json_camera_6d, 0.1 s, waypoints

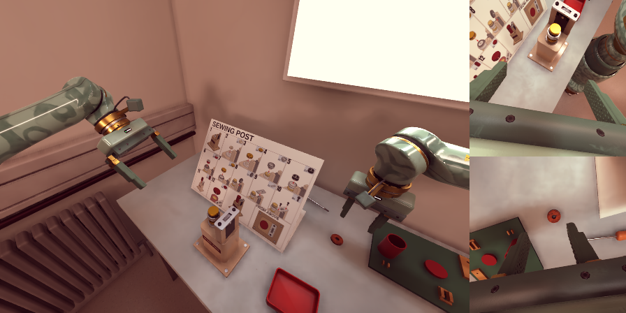R 312 160 441, 0 80 60, -73 -41 55, 53. L -195 28 441, 62 74 28, -32 56 -76, 110. Base. Camera 544, 0 -81 -59
{"right": {"position": [0.312, 0.160, 0.441], "rotation": [-0.688, 0.435, -0.581, -0.726, -0.414, 0.549], "gripper": 0.053}, "left": {"position": [-0.195, 0.028, 0.441], "rotation": [0.718, -0.381, -0.582, -0.325, 0.557, -0.765], "gripper": 0.110}, "base": [0.000, 0.000, 0.000]}

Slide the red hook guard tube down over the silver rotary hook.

{"right": {"position": [0.415, 0.187, 0.456], "rotation": [-0.635, 0.466, -0.615, -0.772, -0.378, 0.511], "gripper": 0.053}, "left": {"position": [-0.195, 0.029, 0.441], "rotation": [0.728, -0.381, -0.570, -0.314, 0.554, -0.771], "gripper": 0.110}, "base": [0.000, 0.000, 0.000]}
